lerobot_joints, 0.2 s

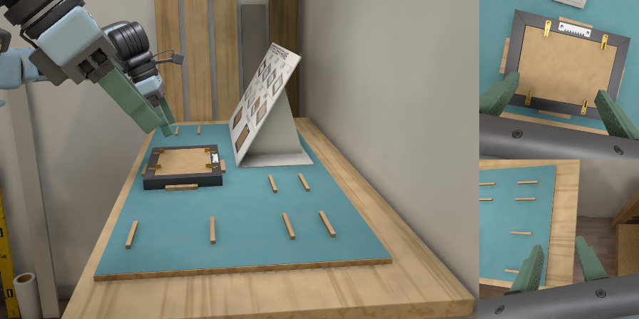R joints 137 64 -82 118 -89 81 41, 508 -269 278, 54 20 -82, 27 -96 -5, 42. L joints 106 58 -69 125 -106 94 65, 479 256 123, 36 0 -93, 1 -100 1, 100. Torso joints 417. Base. Camera 581 -718 384, 6 94 -34, 100 -7 -2
{"right_j1.pos": 137.0, "right_j2.pos": 64.0, "right_j3.pos": -82.0, "right_j4.pos": 117.6, "right_j5.pos": -89.2, "right_j6.pos": 80.7, "right_j7.pos": 41.4, "right_grip.pos": 38, "left_j1.pos": 105.6, "left_j2.pos": 57.9, "left_j3.pos": -68.9, "left_j4.pos": 125.3, "left_j5.pos": -106.1, "left_j6.pos": 94.5, "left_j7.pos": 64.6, "left_grip.pos": 91, "t1.pos": 417.1, "forward.pos": 0.0, "left.pos": 0.0, "turn_left.pos": 0.0}

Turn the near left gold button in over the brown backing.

{"right_j1.pos": 137.1, "right_j2.pos": 64.0, "right_j3.pos": -81.9, "right_j4.pos": 117.6, "right_j5.pos": -89.1, "right_j6.pos": 80.8, "right_j7.pos": 41.4, "right_grip.pos": 38, "left_j1.pos": 107.4, "left_j2.pos": 57.6, "left_j3.pos": -70.9, "left_j4.pos": 128.1, "left_j5.pos": -111.1, "left_j6.pos": 92.2, "left_j7.pos": 65.5, "left_grip.pos": 91, "t1.pos": 416.4, "forward.pos": 0.0, "left.pos": 0.0, "turn_left.pos": 0.0}
